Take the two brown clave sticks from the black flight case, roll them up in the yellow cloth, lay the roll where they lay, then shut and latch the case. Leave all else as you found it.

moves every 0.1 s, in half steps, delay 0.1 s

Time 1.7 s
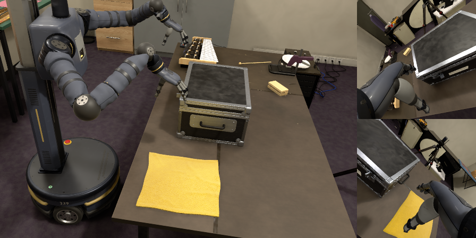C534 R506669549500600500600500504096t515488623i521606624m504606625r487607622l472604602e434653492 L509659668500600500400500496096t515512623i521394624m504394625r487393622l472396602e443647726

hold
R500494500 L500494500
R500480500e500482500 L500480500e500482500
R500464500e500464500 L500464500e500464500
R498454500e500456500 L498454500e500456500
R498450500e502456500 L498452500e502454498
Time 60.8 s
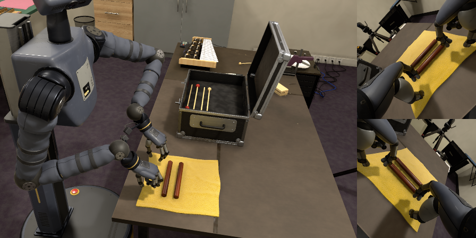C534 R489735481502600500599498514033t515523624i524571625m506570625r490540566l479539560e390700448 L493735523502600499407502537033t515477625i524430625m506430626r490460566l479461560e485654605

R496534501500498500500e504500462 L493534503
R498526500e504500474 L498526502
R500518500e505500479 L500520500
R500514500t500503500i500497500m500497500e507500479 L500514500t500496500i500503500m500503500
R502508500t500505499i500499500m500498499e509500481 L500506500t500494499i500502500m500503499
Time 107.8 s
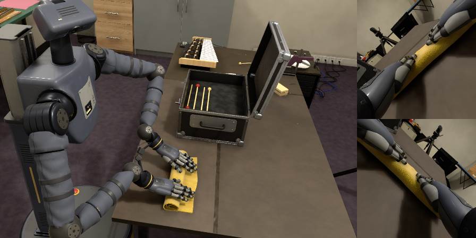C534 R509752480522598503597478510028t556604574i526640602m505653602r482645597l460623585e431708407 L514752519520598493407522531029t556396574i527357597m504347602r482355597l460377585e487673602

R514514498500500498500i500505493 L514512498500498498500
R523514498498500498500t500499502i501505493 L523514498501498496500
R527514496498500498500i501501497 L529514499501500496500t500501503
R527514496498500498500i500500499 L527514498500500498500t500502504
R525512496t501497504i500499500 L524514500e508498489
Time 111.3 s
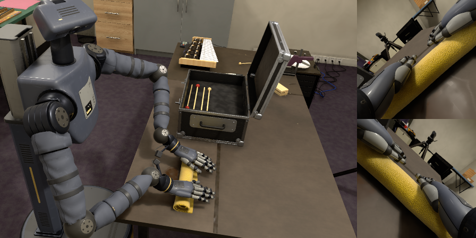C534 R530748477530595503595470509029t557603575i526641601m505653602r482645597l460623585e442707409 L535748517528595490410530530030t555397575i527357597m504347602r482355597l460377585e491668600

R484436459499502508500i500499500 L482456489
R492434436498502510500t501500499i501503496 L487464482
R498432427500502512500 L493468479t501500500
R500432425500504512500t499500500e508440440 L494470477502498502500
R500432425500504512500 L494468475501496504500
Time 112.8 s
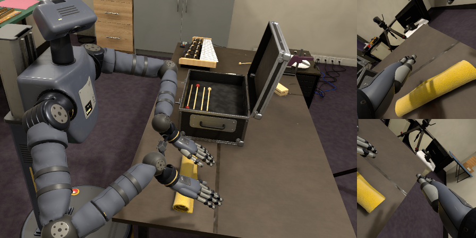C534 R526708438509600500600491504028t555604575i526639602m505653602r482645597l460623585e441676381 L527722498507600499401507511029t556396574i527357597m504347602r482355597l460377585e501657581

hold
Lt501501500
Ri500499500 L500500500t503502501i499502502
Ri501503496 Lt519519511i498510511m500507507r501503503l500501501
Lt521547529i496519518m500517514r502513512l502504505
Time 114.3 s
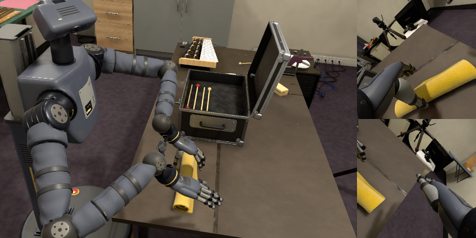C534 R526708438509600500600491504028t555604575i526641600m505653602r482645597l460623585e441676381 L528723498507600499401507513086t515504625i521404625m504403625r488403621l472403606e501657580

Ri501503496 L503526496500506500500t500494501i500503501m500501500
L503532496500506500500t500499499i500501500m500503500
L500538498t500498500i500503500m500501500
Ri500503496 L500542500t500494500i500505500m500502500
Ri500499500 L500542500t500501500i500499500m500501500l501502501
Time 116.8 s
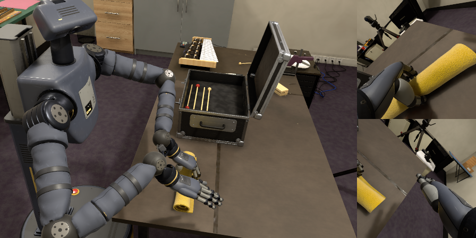C534 R526708438509600500600491504028t555604575i526640601m505653602r482645597l460623585e441676381 L528741497507600499402507517047t515491624i521429625m504429625r487431622l472432609e499666578

L500476500r500504499
L500460500i500509499
L500446500l500501500
L500432502i500509498e510456512
L500428500m500505499l500501500
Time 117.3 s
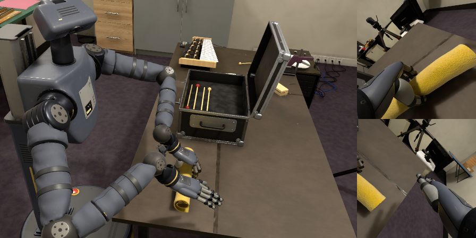C534 R526708438509600500600491504028t555604575i526641601m505653602r482645597l460623585e441677381 L528732497507600499402507517047t516491625i521429626m504430626r487431622l472433610e501660580

L500436500t500482498i500509498
L498450500
L500472500
Li500510498l500501500
hold
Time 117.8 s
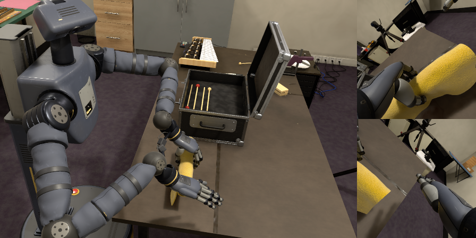C534 R526708438509600500600491504028t555604575i526641601m505653602r482645597l460623585e441677381 L528719497507600499402507517047t516491624i521429626m504430626r487432622l472434610e502654581

Ri500499500 L500498500
Ri500503496
hold
hold
hold
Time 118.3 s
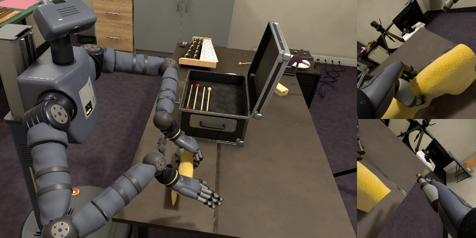C534 R526708438509600500600491504028t555604575i526640601m505653602r482645597l460623585e441677381 L528719497507600499402507517047t516491624i521429626m504430626r487432622l472434610e502654581

hold
hold
Ri500499500
Ri501503496
hold
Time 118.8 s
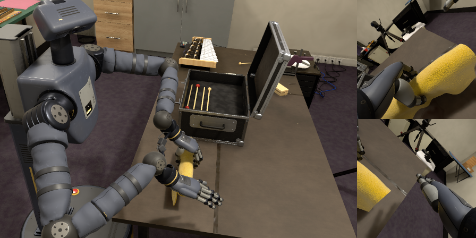C534 R526708438509600500600491504028t555604575i526640601m505653602r482645597l460623585e441677381 L528719497507600499402507517047t516491624i521429626m504430626r487432622l472434610e502654581

hold
hold
Ri500503496
Ri500499500
Ri500503496
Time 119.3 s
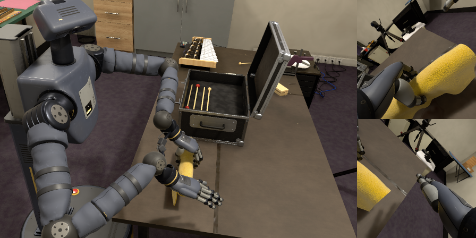C534 R526708438509600500600491504028t555604575i527641601m505653602r482645597l460623585e441677381 L528719497507600499402507517047t516491624i521429626m504430626r487432622l472434610e502654581

hold
hold
hold
Ri500499500
Ri500503496
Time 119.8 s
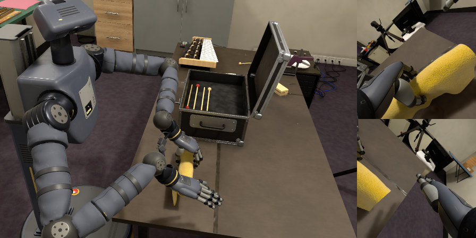C534 R526708438509600500600491504028t555604575i526641600m505653602r482645597l460623585e441677381 L528719497507600499402507517047t516491624i521429626m504430626r487432622l472434610e502654581

hold
L500496502
L505474509
Ri500499500 L511446520e500460526
Ri501502497 L517422533500500498500e497448534
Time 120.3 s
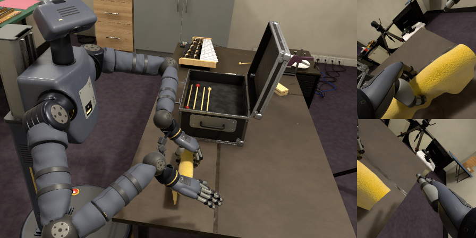C534 R526708438509600500600491504029t555604575i526641600m505653602r482645597l460623585e441677381 L529717497507600499402507517047t516491624i521429626m504430626r487432622l472434610e502653582

Ri501503496 L520408540501500496500e491446543
L525404547e488442553
Ri500504495 L528406553498500498500e481448556
L531414560499500496500e472456560
L534418564e468454562
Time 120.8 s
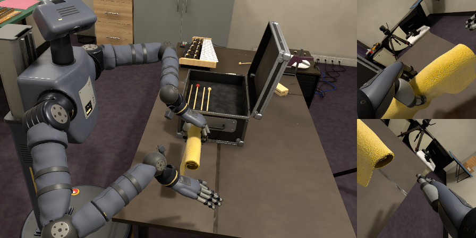C534 R526708438509600500600491504028t555604575i526641601m505653602r482645597l460623585e441676381 L536690511510599498402511517047t516491624i521429626m504430626r487432622l472434610e497636598

L535428570500498498500
Ri500499500 L543430576501498496500
Ri501503496 L544444582499500496500
L545452586499498496500
L548462591501498496500e457490552
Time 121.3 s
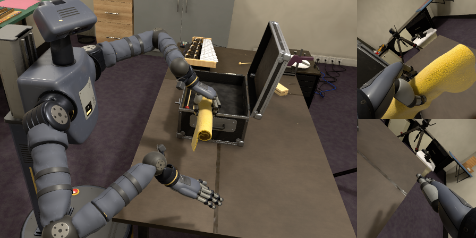C534 R526708438509600500600491504028t555604575i526640602m505653602r482645597l460623585e441677381 L547673531514599497402514516047t516491624i521429626m504430626r487432622l472434610e486631614

Ri500503496 L548472593501500496500e458492546
Ri500499500 L550480593499500496500
Ri500503496 L552488595499498496500
L552496595501498496500
L550502595501498496500
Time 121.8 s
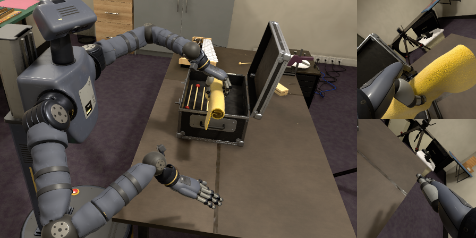C534 R526708438509600500600491504028t555604575i526640602m505653602r482645597l460623585e441676381 L561667557517598497403518515047t516491624i521429626m504430626r487432622l472434610e476632625

L550508595
Ri500499500 L550512595499500496500e481506515
Ri500503497 L550518593
L550522593501498496500
L550526591501498496500
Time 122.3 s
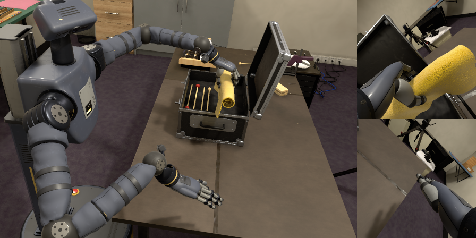C534 R526708438509600500600491504028t555604575i526641601m505653602r482645597l460623585e441677381 L575671583520598497403520514047t516491624i521429626m504430626r487432622l472434610e472635629

Ri500500499 L548530591
Ri500500499 L548532591499500496500
Ri500500499 L548534591
Ri501503496 L547538587501498496500e526516480
L544542580
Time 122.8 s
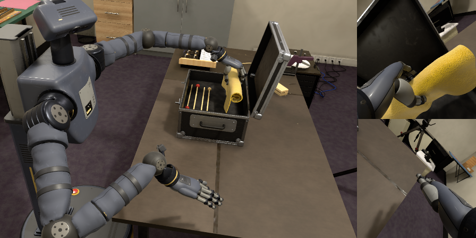C534 R526708438509600500600491504028t555604575i526640601m505653602r482645597l460623585e441677381 L587679606522597496404523514047t516491624i521429626m504430626r487432622l472434610e475640627

L532548564
Ri500503496 L522558542
Ri500503496 L511564522
L503566507500500498500
L496558501
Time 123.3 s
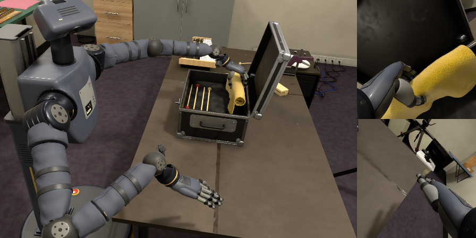C534 R526708438509600500600491504028t555604575i526640601m505653602r482645597l460623585e441677381 L595696621523597496404524513047t516491624i521429626m504430626r487432622l472435610e482650619

L488548500
L479536503
L475528504
L475524504
L477522502
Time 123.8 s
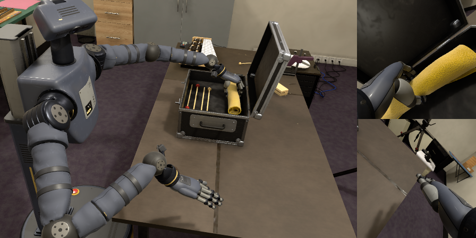C534 R526708438509600500600491504028t555604575i526641601m505653602r482645597l460623585e441677381 L591707622524597496404524513047t516491624i521429626m504430626r487432622l472435610e479653621

L482518501
L488514502
L494508501t500487499i500503499m500499499r500498500l500495501e495494503
Lt499498500i500490500m500488500r501488500l500486501
Lt499507500i500481500m500481500r501482500l499478499
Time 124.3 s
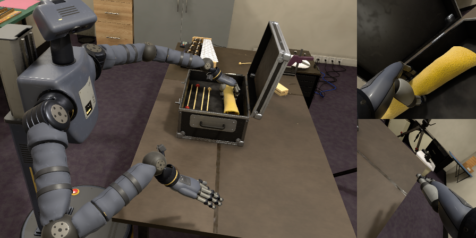C534 R526708438509600500600491504028t555604575i526641601m505653602r482645597l460623585e441677381 L587711622524597497404525513047t516490624i521427626m504428626r487429622l472431610e475654624

Ri500499500 Lt499509500i500481499m500483500r501485500l500481498
Ri500503496 Lt500510500m500489499r500487499l501489498
Lt500506500i500496500l501495499
Lm500498500l501497499
L500500500i500501500
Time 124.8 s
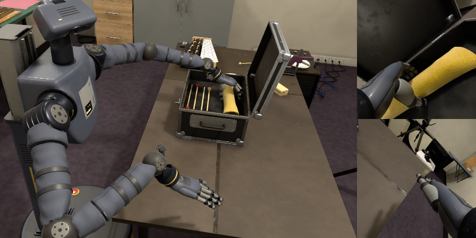C534 R526708438509600500600491504028t555604575i526640601m505653602r482645597l460623585e441677381 L587711622524597496404524513077t515499625i521407625m504408625r488409622l472408608e475654624

L500490500
L500474500
Ri500499500 L498456502t500499500
Ri501503496 L496442501t500498500
L496428499
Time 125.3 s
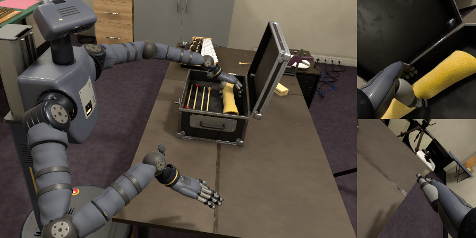C534 R526708438509600500600491504028t555604575i526639602m505653602r482645597l460623585e441677381 L587704623524597496404524513078t515500624i521408625m504407625r488407622l473406608e474650626

L496422499
L496430501
Ri500503496 L496444501
Ri500499500 L498466502
Ri500503496
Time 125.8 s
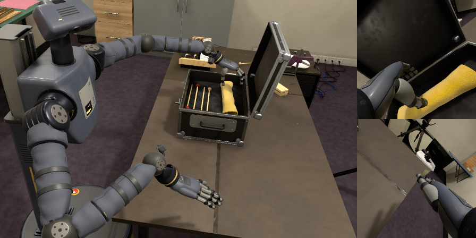C534 R526708438509600500600491504028t555604575i527641601m505653602r482645597l460623585e441677381 L586687623524597496404524513076t515499624i521408625m504407625r488407622l473406608e472644629

hold
hold
hold
Ri500499500 L499474482500500498500t500504500i500496500m500496500r500495500l499496498
Ri500503496 L498448463501500496500e493474507
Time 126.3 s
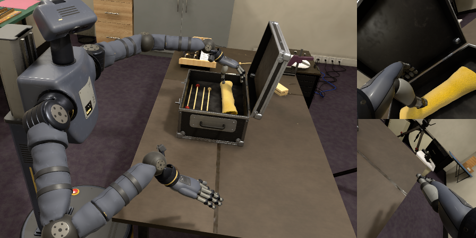C534 R526708438509600500600491504028t555604575i526641600m505653602r482645597l460623585e441677381 L586686622524597496404524513077t515499624i521407625m504407625r488407622l473406607e472643629

L498428451501498492500e491466507
L497416443499496492500
L500412439499498492500
Ri500499500 L502412438500498490500
Ri501502497 L502412436498498489500
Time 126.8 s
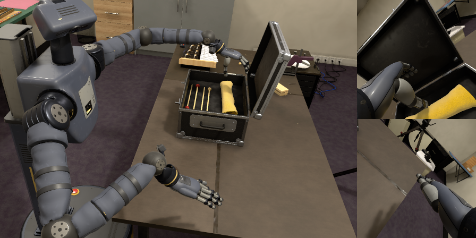C534 R526708438509600500600491504028t555604575i526641600m505653602r482645597l460623585e441676381 L586664608531595497406532511084t515503624i521404625m504404625r488403622l473406607e471635629

Ri501503496 L502412436498498489500
L504414436500496490500e515470484
Ri500504495 L506414438500496488500e522464479
L510414437500498488500e522468475
L514416435498496486500e527470470
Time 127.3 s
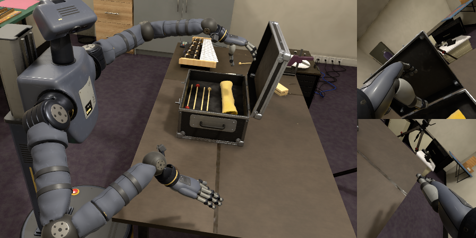C534 R526708438509600500600491504028t555604575i527640601m505653602r482645597l460623585e441676381 L587642592541591497409541508084t515503624i521404625m504404625r488403622l473406607e474629626

L521418434499494484500e528470466
Ri500499500 L527424435499494480500
Ri500503496 L544438440498494473500
L561458447497492471500
L577490464498494477500
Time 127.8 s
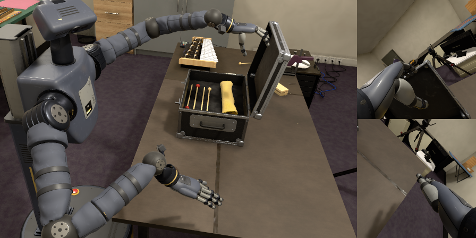C534 R526708438509600500600491504028t555604575i526639602m505653602r482645597l460623585e441676381 L595621575556583499418556503084t515503624i521404625m504404625r488402622l473406607e483622616

Ri501503496 L586516479500496488500
Ri500499500 L589524490500498498500
Ri501503496 L582524491499498504500t500497500i500503500m500503500r500503500l500499500
L556532493501498506500t500496501m500501500r500504500e529500432
L525540498501500504500t500498500i500503500m500502500r500502500l500502501e515506472
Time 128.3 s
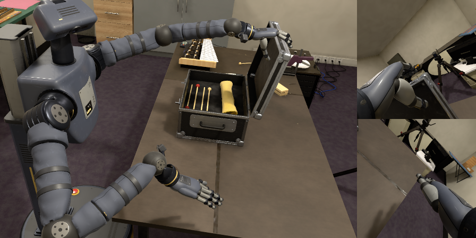C534 R526708438509600500600491504028t555604575i526639602m505653602r482645597l460623585e441677381 L618622568563578500422563500083t515502624i521405625m504404625r488403622l473406607e496623596

L493530507499500504500t500496500i500504500m500505500r500504500
Ri500499500 L466514513499500506500t500498499i500506500r500505500l500503501
Ri500503497 L441494513500500510500t500497500i499503501m500505500r500501500l500503501
L427484515502500514500t500496500i499503501m500505500l500505501
L423480514501500518500t500495500m500505500r500499500l500505501
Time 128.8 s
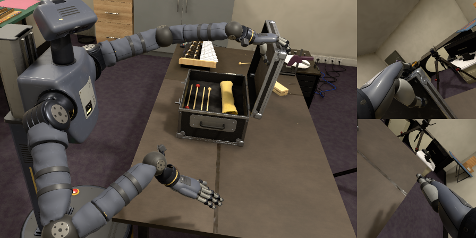C534 R526708438509600500600491504028t555604575i526639602m505653602r482645597l460623585e441677381 L614627569558581500419558500074t515497624i522406625m504410625r488407621l473409608e495623600

Ri500500499 L425482514499500518500i500502501m500501500l500502500e466478545
Ri500500499 L424488518499500518500t499496500m500499500e462480547
Ri500500499 L422492522499500516500t499496500l500499500
Ri500503496 L417500523500500512500t500497500i500503500m500502500r500501500l499500500
L413512523t501494500i500505500m500504499
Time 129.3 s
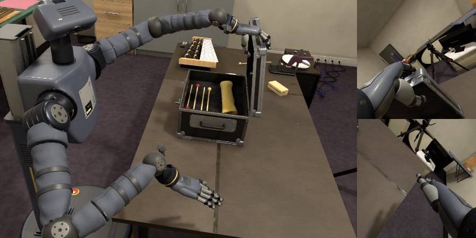C534 R526708438509600500600491504028t555604575i526640602m505653602r482645597l460623585e441676381 L590624574544590500410544500067t515490624i521406626m504410626r488406621l473412609e482620617

L410522520499500496500t501491499i500506500m500506499r500502500l500502500
L410530516498500488500t500492499r500502500l500501501
L415540515499500482500t500498500m500503500r500502500l500501501e423536565
L417548513500500478500t500506501m500499501r500503500l500499500e418540560
L417550511500500474500t500514501i500496500m500493501r500499500l500495499e417544551
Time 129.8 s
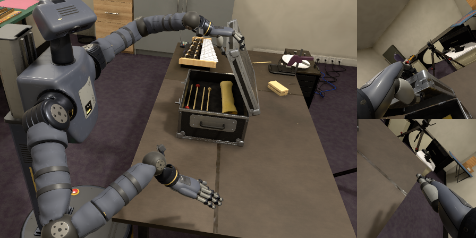C534 R526708438509600500600491504028t555604575i526640601m505653602r482645597l460623585e441676381 L566631578554584501416554500054t515483624i521413626m504416625r488409621l473413610e462629634

L420556509500502474500t500509500i500501500m500498500r500503500l500498499e416546543
L426562508498502473500t500512499i500495499m500494499r500496500l500494498e415538535
L430566507498502473500t500508499l500496499
L435572504500502472500t500511499i500491500m500491500r500492500l500494498
L441576503500500472500t500504500i500497500m500497500r500498500l500498499
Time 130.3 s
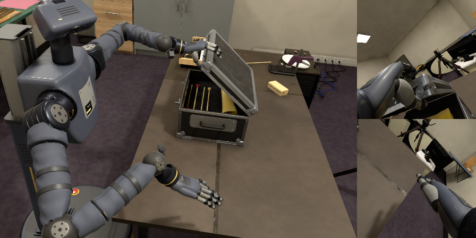C534 R526708438509600500600491504028t555604575i526640601m505653602r482645597l460623585e441676381 L547645581572570500430572499079t515502624i521408625m504408625r488407622l473406607e443638642

L447580502500500474500t501508499i500495501m500492500r500492500l499493497
L453584501500502474500t502503500i500496500m500496500r500496500l499496498
L460582500500502476500t503504499i500493499m500493500r500493500l499493497
L470576497500502478500t503497501i500496499r500497500
L480568497501502482500t503497500i500496498m500495500r500495500l500495497
